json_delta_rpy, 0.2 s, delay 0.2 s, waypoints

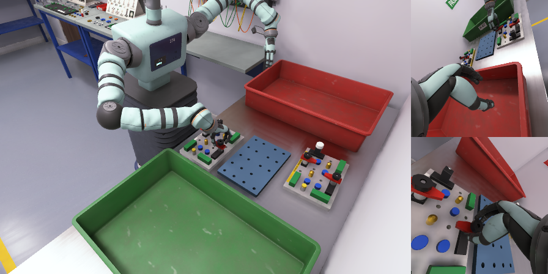R 514 -104 75, 0 -2 -100, 39 92 -1, 34, tips 13 16 104, 20 62 105, 5 63 105. L 424 378 218, 0 0 -100, -67 74 0, 50, tips 13 -8 104, 20 -70 105, 5 -71 105. Base. Camera 978 -692 783, -50 54 -67, 75 66 -3

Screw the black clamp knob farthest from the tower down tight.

{"right": {"position": {"x": 0.2, "y": 0.9, "z": 1.6}, "rotation": {"roll": 0.8, "pitch": -0.2, "yaw": 46.8}, "grip": 0.32, "thumb": {"thumb_x": 0.0, "thumb_y": 6.0, "thumb_z": 0.0}, "index": {"index_x": 0.0, "index_y": -5.0, "index_z": 0.0}, "middle": {"middle_x": 0.0, "middle_y": -5.0, "middle_z": 0.0}}, "left": {"position": {"x": 0.4, "y": 0.9, "z": -0.7}, "rotation": {"roll": -0.2, "pitch": 0.2, "yaw": 0.0}, "thumb": {"thumb_x": 0.1, "thumb_y": 0.2, "thumb_z": 0.0}, "index": {"index_x": 0.0, "index_y": -0.2, "index_z": 0.0}, "middle": {"middle_x": 0.0, "middle_y": -0.2, "middle_z": 0.0}}, "base": {"forward": 0.0, "left": 0.1, "turn_left": 0.0}}
